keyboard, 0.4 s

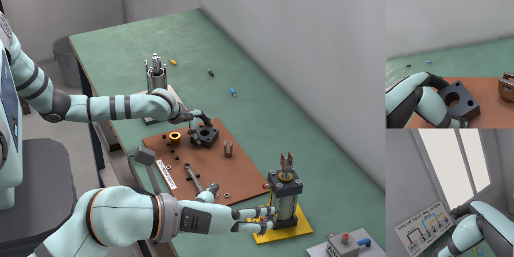R 57 576 551, 56 39 73, 80 -4 -59, 81, tips 13 -10 103, 18 89 104, 3 90 105. L 7 1033 1263, 39 90 -20, -44 0 -90, 59, tips 13 -5 105, 18 -77 105, 3 -77 105. Base. Camera 1066, -2 62 78, 100 3 0

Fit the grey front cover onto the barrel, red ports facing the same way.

L> a1 r52 w2 q3 x15 middle 1 1 0
